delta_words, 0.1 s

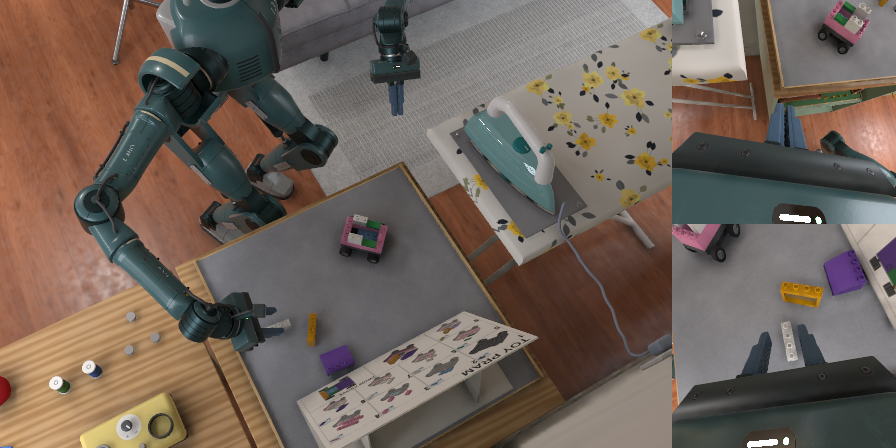R -117 1323 409, 60 77 24, 37 0 -93, 38. L 162 1263 916, 11 75 -65, -99 1 -15, 3. Base. Camera 1391, 1 90 44, 100 -1 0

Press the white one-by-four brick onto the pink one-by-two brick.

R right 0 tipaway 0 close 1 L right 0 open 4 B500500500
